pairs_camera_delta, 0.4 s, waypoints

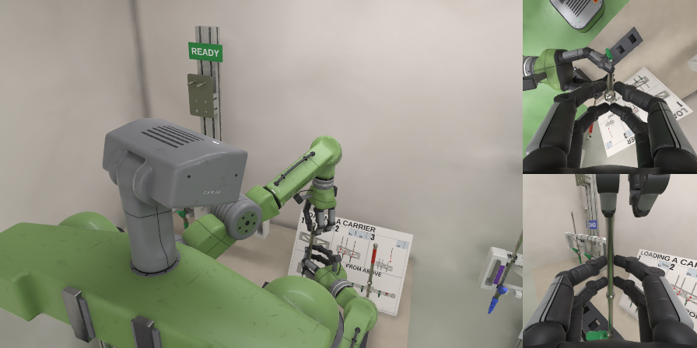R 152 248 1132, -40 -43 81, 92 -17 36, 5, tips 18 -10 146, 18 12 147, -18 11 147, -18 -10 146. L 169 164 1102, -2 89 46, -41 -42 81, 9, tips 19 12 146, 18 -12 147, -18 -7 146, -18 7 146. Base. Camera 1056, 2 -89 -46

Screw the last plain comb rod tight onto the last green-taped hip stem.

R: position x=-1 y=+0 z=-1 rotation rx=-0.1 ry=+0.0 rz=-0.1 grip=-5 thumb thumb_x=+0 thumb_y=+11 thumb_z=-5 index index_x=+0 index_y=-20 index_z=-10 middle middle_x=+0 middle_y=-20 middle_z=-10 ring ring_x=+0 ring_y=+17 ring_z=-8 | L: position x=+1 y=-1 z=+0 rotation rx=+0.0 ry=-0.1 rz=+0.0 grip=+17 thumb thumb_x=+0 thumb_y=+9 thumb_z=+0 index index_x=+0 index_y=-9 index_z=+0 middle middle_x=+0 middle_y=-13 middle_z=+0 ring ring_x=+0 ring_y=+12 ring_z=+0 | base forward=+0 left=+0 turn_left=+0.0
